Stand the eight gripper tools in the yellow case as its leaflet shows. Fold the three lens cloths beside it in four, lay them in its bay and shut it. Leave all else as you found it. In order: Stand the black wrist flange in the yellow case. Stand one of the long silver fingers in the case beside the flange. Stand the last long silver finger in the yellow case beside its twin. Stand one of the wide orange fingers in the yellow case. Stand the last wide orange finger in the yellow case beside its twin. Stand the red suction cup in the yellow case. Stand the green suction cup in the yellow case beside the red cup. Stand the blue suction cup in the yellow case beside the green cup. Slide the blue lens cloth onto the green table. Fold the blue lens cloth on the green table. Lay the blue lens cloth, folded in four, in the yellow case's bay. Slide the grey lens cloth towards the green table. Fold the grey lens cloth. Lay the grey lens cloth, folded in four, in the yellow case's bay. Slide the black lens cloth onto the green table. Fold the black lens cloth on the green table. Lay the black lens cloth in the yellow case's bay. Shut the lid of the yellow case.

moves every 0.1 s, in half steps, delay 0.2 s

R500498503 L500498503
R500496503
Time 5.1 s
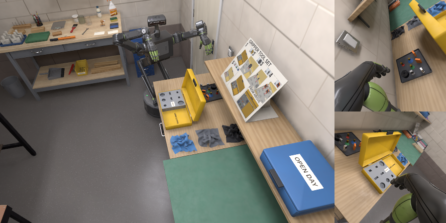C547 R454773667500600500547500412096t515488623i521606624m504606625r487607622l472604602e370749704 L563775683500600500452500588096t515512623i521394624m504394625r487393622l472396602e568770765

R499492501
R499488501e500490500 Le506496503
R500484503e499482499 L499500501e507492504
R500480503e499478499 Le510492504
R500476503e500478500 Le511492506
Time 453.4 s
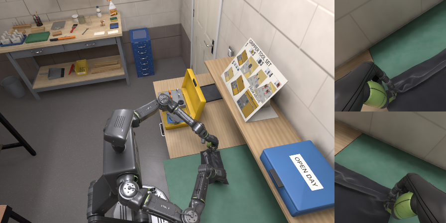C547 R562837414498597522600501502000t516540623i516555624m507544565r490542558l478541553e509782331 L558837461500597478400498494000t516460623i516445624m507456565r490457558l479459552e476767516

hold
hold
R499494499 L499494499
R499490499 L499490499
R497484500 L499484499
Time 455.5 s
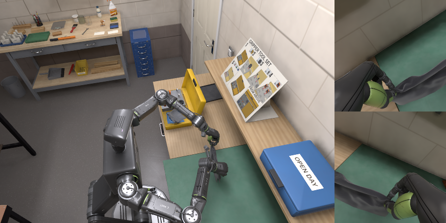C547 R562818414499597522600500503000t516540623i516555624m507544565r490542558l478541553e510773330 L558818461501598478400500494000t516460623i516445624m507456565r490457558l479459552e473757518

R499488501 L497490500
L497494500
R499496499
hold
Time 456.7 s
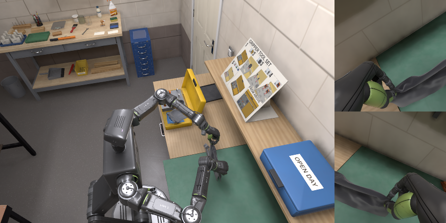C547 R562815414500598522600500503000t516540623i516555624m507544565r490542558l478541553e510772330 L558815461501598478400499494000t516460623i516445624m507456565r490457558l479459552e473756518

R496500499 L494500497
R492504497 L490502496
R486508494 L487506496
R485510493 L484508496
R480512491 L480512494
R477514491 L477514491
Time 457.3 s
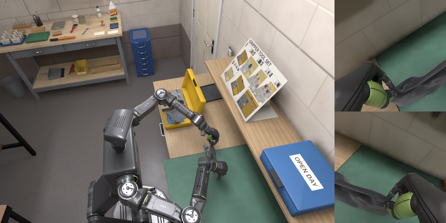C547 R560817414500598522600500503000t516540623i516555624m507544565r490542558l478541553e510773329 L557817460501598478400500494000t516460623i516445624m507456565r490457558l479459552e473757519

R476514493 L477516491e496500504
R477516494 L477516494
R477518494e496506493 L477514494
R477518494e496504493 L477518494
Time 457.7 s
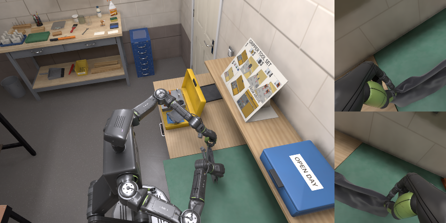C547 R556820412500597522600499503000t516540623i516555624m507544565r490542558l478541553e508775326 L552820459501598478400500494000t516460623i516445624m507456565r490457558l479459552e471757520

R477516497e497506497 L477518497
R477516500 L477516497
R479518498 L479516498
R477518497 L477518500
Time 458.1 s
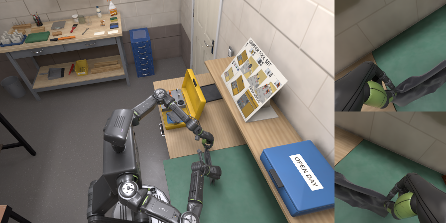C547 R551824411500598522600500503000t516540623i516555624m507544565r490542558l478541553e508776325 L548824458501598478400500494000t516460623i516445624m507456565r490457558l479459552e470759522

R477518497 L476518498
R476518498 L477518497
R477518500 L477518497
R479516498 L477518500
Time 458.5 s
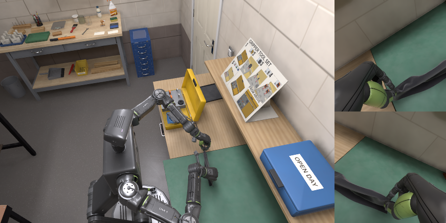C547 R547829411500598522600500503000t516540623i516556624m507544565r490542558l478541553e507779323 L543829457501597478400500494000t516460623i516445624m507456565r490457558l479459552e468762523

R479518498 L477518500
R476518498 L477518500
R477516500 L479518498
R479516498 L479516498
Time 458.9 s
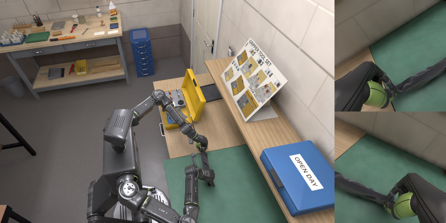C547 R542833411500598522600500503000t516540623i516556624m507544565r490542558l478541553e506782323 L539833457501597478400499494000t516460623i516445624m507456565r490457558l479459552e467765525

R479518498 L477516497
R477518497 L476518498
R476516498e499504499 L477516500
R476514498 L476516498
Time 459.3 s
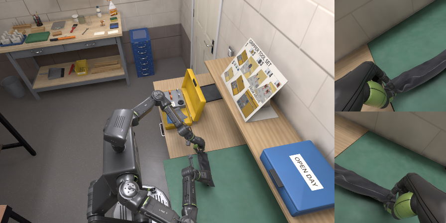C547 R538837410500598522600500503000t516540623i516556624m507544565r490542558l478541553e505785322 L534837457501597478400500494000t516460623i516445624m507456565r490457558l479459552e465768526

R477514500 L476516498
R476518498 L476516498e496508501
R476516498 L477516500e496508501
R476516498 L477516497e494512503
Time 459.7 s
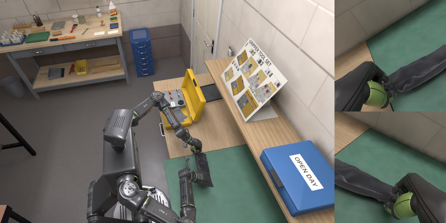C547 R533841410500598522600500503000t516540623i516556624m507544565r490542558l478541553e504786322 L529841457501597478400500494000t516460623i516445624m507456565r490457558l479459552e463770528

R476516498 L476516498e494512503
R476514498 L476514498
R479514498 L479512498
R483510500 L483510500
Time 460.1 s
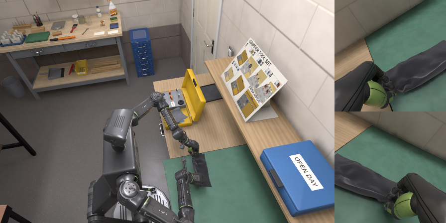C547 R528845410500598522600499503000t516540623i516556624m507544565r490542558l478541553e503789322 L525845457501597478400500494000t516460623i516445624m507456565r490457558l479459552e462772529

R487508498 L487508498
R490504498 L490506498
hold
R497498500
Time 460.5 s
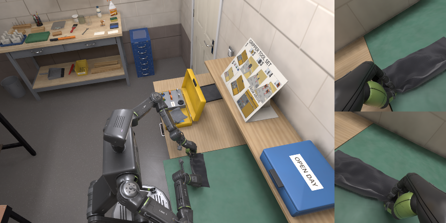C547 R525848410500598522600500503000t516540623i516556624m507544565r490542558l478541553e502791322 L521848456501597478400499494000t516460623i516445624m507456565r490457558l479459552e460774529

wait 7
L499498499
hold
Rt500501500i500498500 Lt500498500i500502500l500500501
Ri500499500m500500501r500499501l500499501 Li500501500m500500501r500501501
R496500499t499500500m500500502r500499502 Lt500499500m500500502l500500501
Rt500497500i500502500m500500504r500499504l500500502 L496498499t500503500i500498500m500500502r499501502l500500502
R496498499t499494501i499505501m499500504r500500504l501498503 Lt499506501i499494501m500502505r500503504l501503503
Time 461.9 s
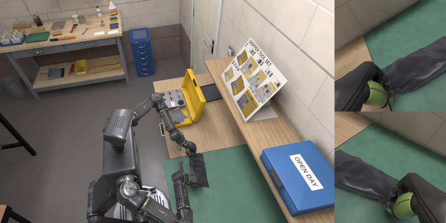C547 R525848410500598522600500503000t516539624i516556625m507544566r490542558l478541553e502791322 L521848456501597478400499494000t516460623i516445625m507456566r490458558l478459553e460774529

Rt499493501i499506501m499500504r500500502l501499505 Lt499507501i499493501m500500507r500501506l500502505
Rm500501503r500500502 Ll500501504
Rt500498500m500500502r500500502 Lm500500502r500499503l500499503
Rt501497500i500503500m500500502l500500502 Lt500504500i499497500m500500501r500500502
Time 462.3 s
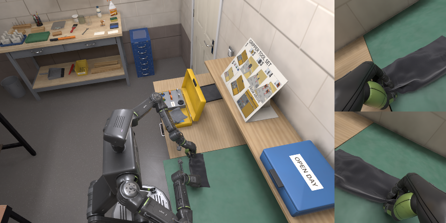C547 R524848410500598522600500503004t515533624i516561625m506544571r490541562l479539558e502791322 L521848456501597478400499494003t515466624i516439625m507457572r490460564l478462558e460774529

Rr500500502 L497498500
Rt500498500m500500502 Li500498500
R497498500m500499501r500499501
Rt500498500i500502500r500499501 Lt501501500i500499500
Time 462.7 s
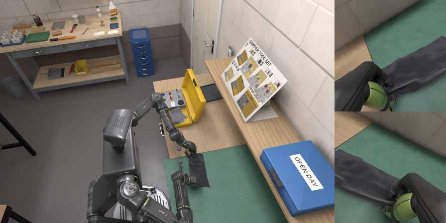C547 R524848410500598522600500503009t515530624i516563625m506544573r490541565l479539560e502791322 L521848456501597478400499494009t515470624i515436625m507456574r490460566l478461560e460774529

hold
Rt500499500i499501500 Lt500501500
Li500499500
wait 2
R499494499 L497494500
R497490500 L496490499
R496484499 L496484499
